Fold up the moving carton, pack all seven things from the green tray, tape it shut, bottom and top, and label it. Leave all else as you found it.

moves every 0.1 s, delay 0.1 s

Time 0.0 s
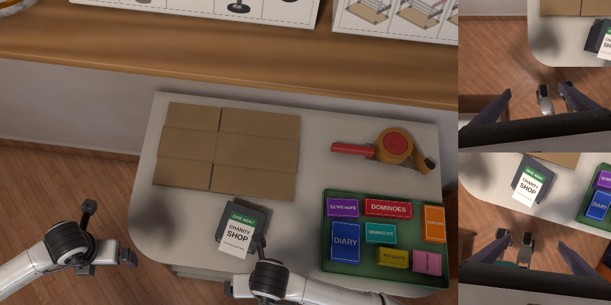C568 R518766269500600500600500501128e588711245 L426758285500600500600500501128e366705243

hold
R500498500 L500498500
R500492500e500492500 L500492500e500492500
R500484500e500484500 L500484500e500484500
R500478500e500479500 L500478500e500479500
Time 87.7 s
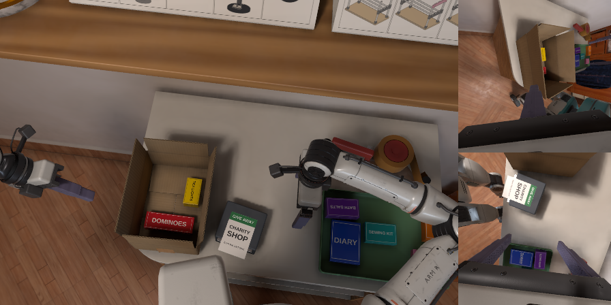C568 R549764324498600496513504599124e615702290 L416750323557582494581442491000e368712255

R575516497501500498500
R575516497
R575516497501500499500
R575515497
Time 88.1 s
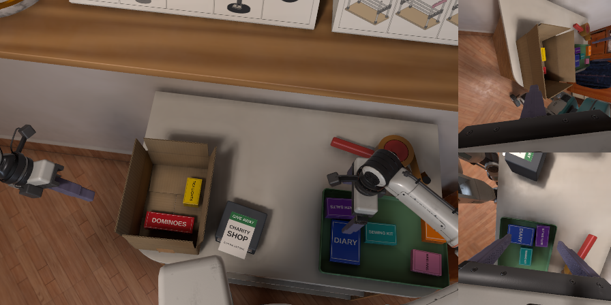C568 R582771323499600497513503599124e628702266 L416750323557582494581442491000e368712255

R575515497501500499500
R575516497e505496473
R575516497501500499500e503498481
R575516497e502500489
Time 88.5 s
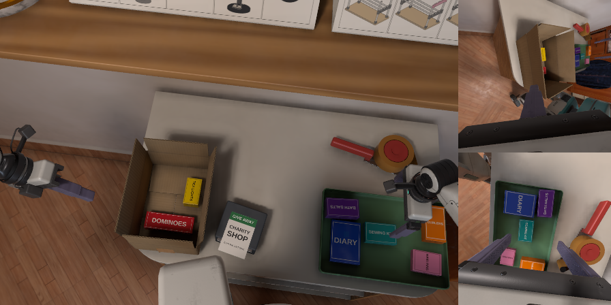C568 R615778321499600498513502599124e632699250 L416750323557582494581442491000e368712255

R575517497501500499500
R561525497502500499500
R535537496
R514536497
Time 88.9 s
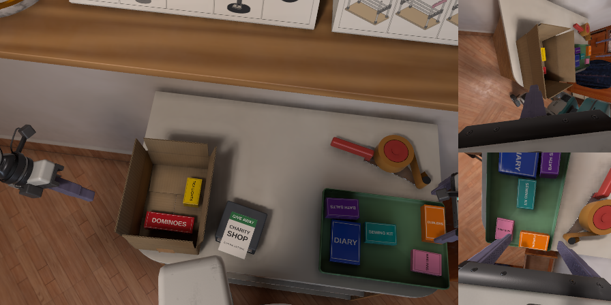C568 R646787319499600499513501599124e632699248 L416750323557582494581442491000e368712255

R503522499
R500508500
hold
hold
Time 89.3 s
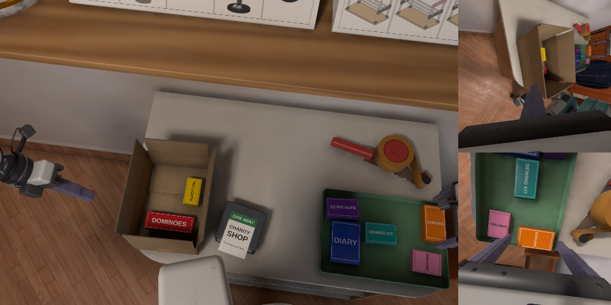C568 R650797318500600500513500599124e631700251 L416750323557582494581442491000e368712255

R499505502500500500496
R499511504
R499515503
R499515501
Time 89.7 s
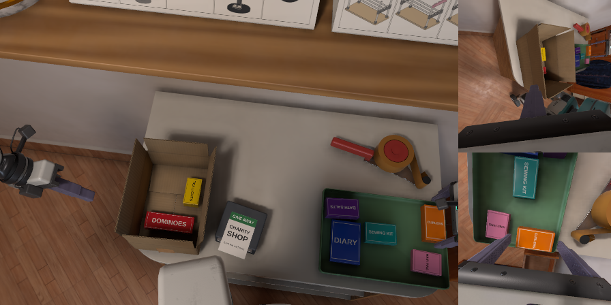C568 R649799319500600500513500599124e631700253 L416750323557582494581442491000e368712255

R500509500500500500496
hold
R500500500500500500496
hold
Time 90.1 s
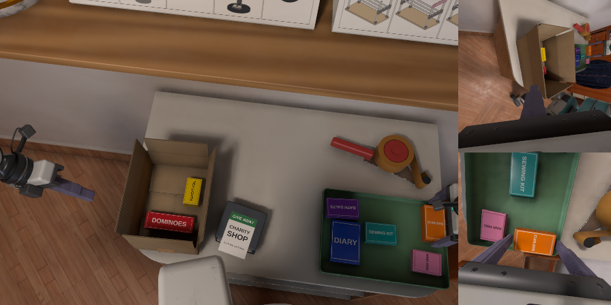C568 R649803319500600500513500599116e631701255 L416750323557582494581442491000e368712255

R500500500500500500496
hold
R500500500500500500496
hold
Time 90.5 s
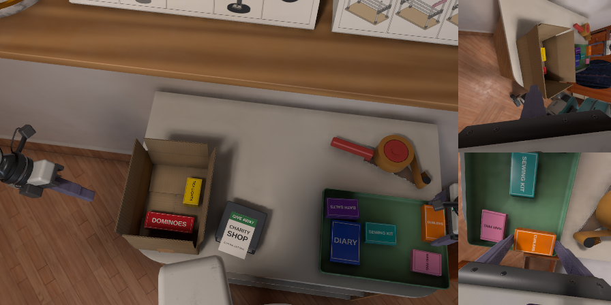C568 R649803319500600500513500599108e631701255 L416750323557582494581442491000e368712255

R500500500500500500496
hold
R500500500500500500496
R500496501
R503479505500500500506
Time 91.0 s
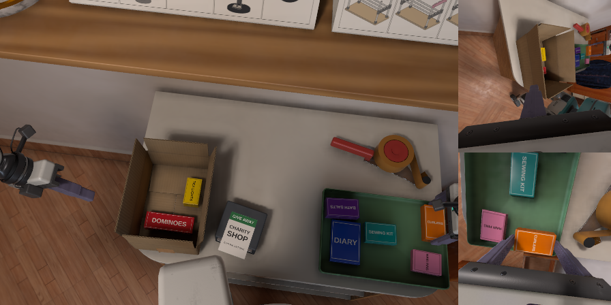C568 R649803319500600500513500599103e631701255 L416750323557582494581442491000e368712255

R501461510
R479457514
R452463517
R436471518
